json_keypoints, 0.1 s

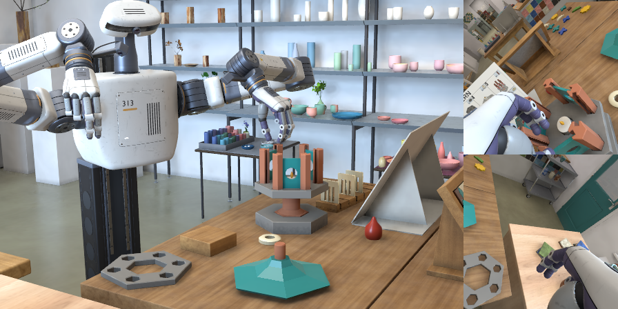R 452 -312 319, 0 0 -100, 93 -36 0, 67, tips 15 6 124, 24 88 125, 7 88 126, -10 41 66, -21 39 59. L 468 216 237, 2 4 -100, -96 -27 -3, 25, tips 15 -27 124, 24 -67 125, 6 -67 125, -10 -40 62, -22 -40 56. Base. Camera 1728 -913 547, -77 60 -21, 62 79 -2
{"right": {"points": [452.6, -312.9, 439.3, 411.6, -296.5, 319.4, 493.0, -328.2, 319.1], "thumb": [14.8, 5.7, 124.1], "index": [23.9, 88.3, 125.2], "middle": [6.5, 87.9, 125.6], "ring": [-9.5, 40.5, 65.6], "little": [-20.9, 38.8, 59.5]}, "left": {"points": [465.6, 211.1, 356.5, 446.0, 210.1, 236.0, 489.3, 222.2, 237.2], "thumb": [14.8, -26.9, 124.2], "index": [23.8, -67.1, 125.2], "middle": [6.3, -66.8, 125.4], "ring": [-9.9, -40.0, 61.7], "little": [-21.6, -39.9, 56.0]}, "base": [0.0, 0.0, 0.000]}

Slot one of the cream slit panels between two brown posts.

{"right": {"points": [452.3, -312.3, 439.5, 411.1, -295.9, 319.6, 492.9, -327.7, 319.3], "thumb": [14.9, 5.5, 124.1], "index": [23.9, 88.5, 125.2], "middle": [6.5, 87.9, 125.2], "ring": [-9.6, 40.6, 65.6], "little": [-20.6, 38.7, 59.5]}, "left": {"points": [469.7, 240.0, 368.4, 450.4, 242.4, 247.9, 494.7, 247.1, 249.2], "thumb": [14.8, -27.2, 124.2], "index": [23.6, -66.9, 125.1], "middle": [6.3, -66.9, 125.3], "ring": [-9.9, -40.1, 63.7], "little": [-21.7, -40.0, 58.3]}}
